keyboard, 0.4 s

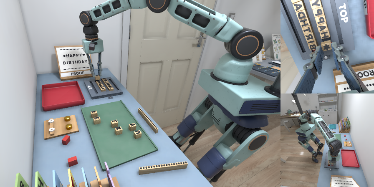R -215 359 846, 7 100 3, -88 8 -47, 23. Base. Camera 427, 4 48 87, 100 -9 0

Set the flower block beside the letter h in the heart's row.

> d1 f15 s2 x10
